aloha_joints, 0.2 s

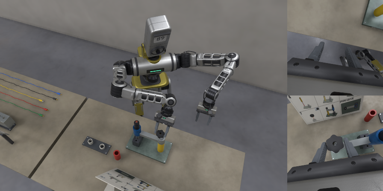R joints 114 10 -105 87 -99 93 109, 523 -52 244, 48 -33 -82, -57 -82 0, 49. L joints 124 61 -123 115 -83 62 17, 453 237 173, 29 -19 -94, -54 -84 0, 62. Torso joints 377. Base. Camera 1097 -229 1367, -61 9 -79, 17 99 -2
[2.159, 1.067, -2.148, 2.005, -1.446, 1.080, 0.305, 0.56, 1.996, 0.166, -1.828, 1.523, -1.724, 1.622, 1.901, 0.45, 0.377, 0.000, 0.000, 0.000]

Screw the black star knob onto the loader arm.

[2.159, 1.067, -2.148, 2.006, -1.446, 1.079, 0.305, 0.56, 1.976, 0.132, -1.833, 1.513, -1.734, 1.616, 1.930, 0.36, 0.377, 0.000, 0.000, 0.000]
